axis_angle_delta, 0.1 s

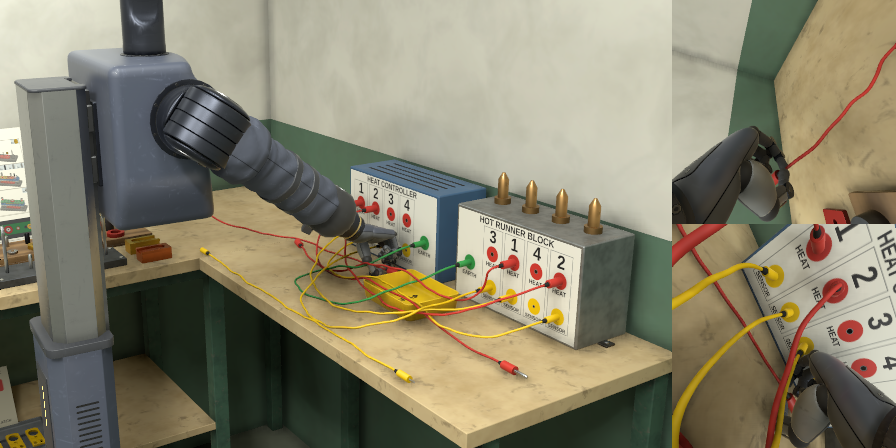R 611 117 851, 27 -32 -91, 92 38 14, 8, tips 17 31 107, 18 63 108, 6 44 74, -10 40 66, -21 39 59. L 263 752 976, -23 46 -86, -90 -43 0, 0, tips 18 -39 106, 20 -51 108, 6 -45 63, -11 -43 56, -22 -42 51. Base. Camera -403 -1475 1542, 46 84 -29, 87 -49 0

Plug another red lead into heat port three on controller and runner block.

right position: 0.0 0.0 0.0; rotation: 0.93 0.35 0.12 1.1; gripper: 0.7; thumb: 0.0 0.0 0.0; index: 0.0 0.1 0.0; middle: 0.0 0.0 0.0; ring: 0.0 0.0 0.0; little: 0.1 0.0 0.0
left position: 0.0 0.0 0.0; rotation: 0.11 -0.48 -0.87 0.1; thumb: 0.2 -1.5 -0.9; index: 0.3 1.4 -1.0; middle: 0.0 -0.1 0.1; ring: 0.0 0.0 0.0; little: 0.1 0.1 0.0
base: 0.0 0.0 0.0
